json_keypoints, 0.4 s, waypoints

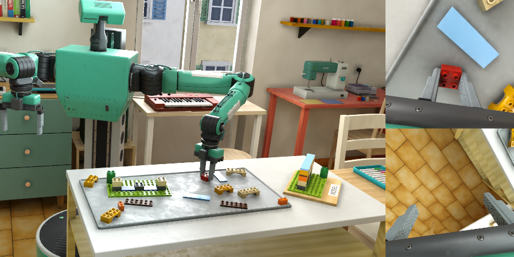R 633 -87 1000, 0 1 -100, 0 100 1, 110. L 380 542 805, 1 0 -100, 58 81 1, 31. Base. Camera 2073 570 1514, -95 -6 -29, -9 99 9
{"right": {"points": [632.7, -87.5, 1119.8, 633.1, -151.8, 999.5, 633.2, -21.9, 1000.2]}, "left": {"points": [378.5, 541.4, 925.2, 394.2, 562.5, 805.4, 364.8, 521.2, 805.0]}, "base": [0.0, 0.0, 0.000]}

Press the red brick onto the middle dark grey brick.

{"right": {"points": [632.8, -87.4, 1119.7, 633.2, -151.8, 999.3, 633.3, -21.8, 1000.0]}, "left": {"points": [385.2, 532.9, 954.7, 392.4, 541.6, 834.8, 379.6, 524.9, 834.6]}}
